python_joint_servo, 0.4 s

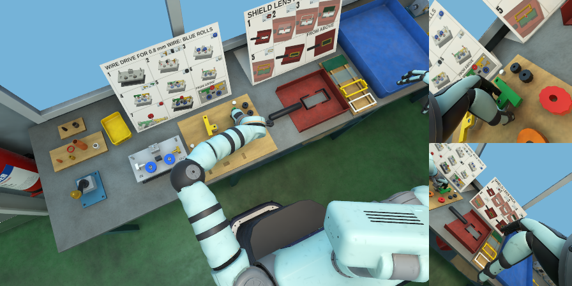R joints -15 97 76 118 148 -125 77, 321 -393 347, 0 0 -100, 100 0 0, 81, tips 13 -10 103, 18 89 104, 3 89 105. L joints 102 31 -97 91 80 -79 121, 557 -6 25, 0 0 -100, -100 -7 0, 22, tips 13 -15 105, 13 -63 106, 5 -36 62. Torso joints 229. Base. Camera 243 240 966, 28 -13 -95, -42 -91 0
right.servo_j([-0.267, 1.697, 1.326, 2.056, 2.575, -2.178, 1.347])
right.gripper.move(0.081)
right.move_thumb(0.013, -0.010, 0.103)
right.move_index(0.018, 0.089, 0.104)
right.move_middle(0.003, 0.089, 0.105)
left.servo_j([1.786, 0.533, -1.700, 1.582, 1.397, -1.384, 2.115])
left.gripper.move(0.022)
left.move_thumb(0.013, -0.015, 0.105)
left.move_index(0.013, -0.063, 0.106)
left.move_middle(0.005, -0.036, 0.062)
torso.move(0.229)
base.move(0.000, 0.000, 0.000)

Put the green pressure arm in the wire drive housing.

left.servo_j([1.786, 0.533, -1.700, 1.583, 1.396, -1.383, 2.114])
left.gripper.move(0.012)
left.move_thumb(0.013, -0.021, 0.105)
left.move_index(0.013, -0.057, 0.106)
